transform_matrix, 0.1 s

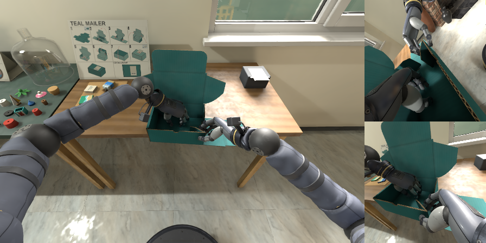R 464 -69 839, 4 72 -70, 100 -5 0, 18, tips 16 34 122, 21 66 125, 4 69 125, -13 68 122, -28 70 110. L 554 25 798, 14 -2 -99, 5 100 -1, 26, tips 15 -26 124, 21 -66 125, 4 -68 125, -12 -67 121, -28 -69 109. Base. Head 0 49. Camera 126 0 1300, 66 0 -75, 0 -100 0
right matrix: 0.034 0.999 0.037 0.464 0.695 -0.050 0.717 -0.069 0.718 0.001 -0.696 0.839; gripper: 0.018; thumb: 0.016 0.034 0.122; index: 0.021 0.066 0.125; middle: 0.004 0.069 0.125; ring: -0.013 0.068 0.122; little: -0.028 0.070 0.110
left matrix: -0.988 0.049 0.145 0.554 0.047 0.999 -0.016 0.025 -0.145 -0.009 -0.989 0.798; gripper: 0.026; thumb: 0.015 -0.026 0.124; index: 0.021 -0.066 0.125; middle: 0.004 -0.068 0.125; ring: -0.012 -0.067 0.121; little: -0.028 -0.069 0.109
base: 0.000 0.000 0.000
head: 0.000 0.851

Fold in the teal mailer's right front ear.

right matrix: 0.032 0.999 0.038 0.464 0.694 -0.049 0.718 -0.060 0.719 0.003 -0.695 0.839; gripper: 0.001; thumb: 0.017 0.047 0.118; index: 0.021 0.058 0.123; middle: 0.004 0.064 0.124; ring: -0.013 0.065 0.122; little: -0.027 0.067 0.110
left matrix: -0.989 0.048 0.139 0.554 0.048 0.999 -0.006 0.027 -0.139 0.001 -0.990 0.790; gripper: 0.032; thumb: 0.016 -0.024 0.125; index: 0.022 -0.074 0.127; ring: -0.012 -0.067 0.122; little: -0.028 -0.070 0.109
